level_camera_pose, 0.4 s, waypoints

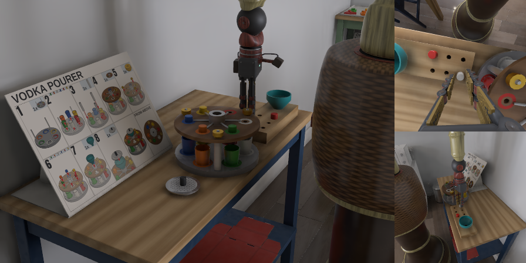R 152 557 1369, 1 100 -1, -31 0 -95, 30. Camera 1448, 0 41 91, 100 1 0
R538639592501600499469500405030

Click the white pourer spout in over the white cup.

R538641592502600500469501405013
